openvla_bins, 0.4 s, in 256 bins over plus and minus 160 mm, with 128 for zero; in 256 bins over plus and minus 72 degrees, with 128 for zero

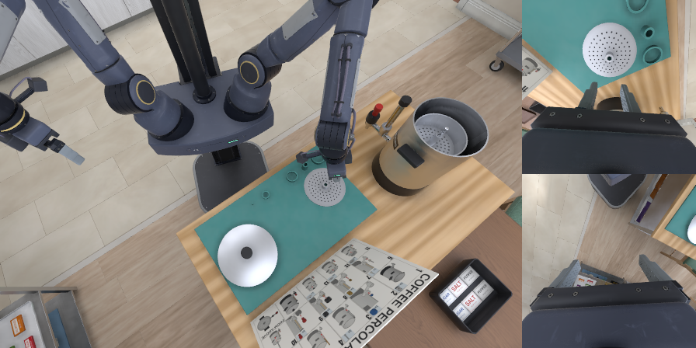R -496 -57 624, 3 41 91, 91 36 -20, 110. L 234 -9 795, 29 38 88, -2 -92 40, 42. Base. Camera 872, -3 -40 -91

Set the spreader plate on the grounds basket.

128 128 128 128 128 128 255 121 149 171 127 127 125 97 128 128 128
